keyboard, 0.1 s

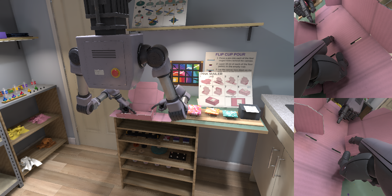R 104 615 1281, -5 100 2, -89 -6 45, 1, tips 32 76 90, 30 140 101, 5 43 74, -11 40 66, -27 37 61. L -215 641 1335, -12 99 -3, -97 -11 21, 5, tips 33 -77 90, 31 -150 88, 5 -43 73, -11 -40 66, -27 -37 60. Base. Camera 1448, -1 36 93, 100 4 0

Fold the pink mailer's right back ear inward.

R> d12 r3 s2 q2 z2 index 0 1 -3 L> x3
